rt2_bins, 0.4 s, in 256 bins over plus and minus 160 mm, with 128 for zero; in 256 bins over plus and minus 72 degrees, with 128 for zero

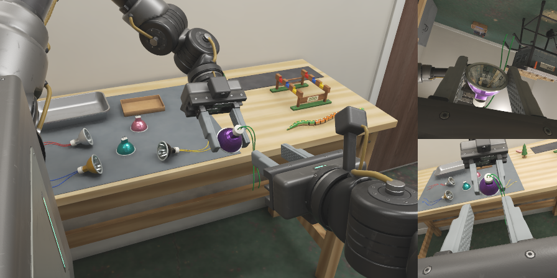R 421 167 267, 0 97 -26, 100 0 1, 36. L 419 309 201, -2 -88 -48, 99 4 -10, 49. Camera 176 -202 584, 31 77 -55, 93 -36 1

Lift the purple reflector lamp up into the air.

0 127 168 117 128 128 128 171 128 115 129 124 120 126 164
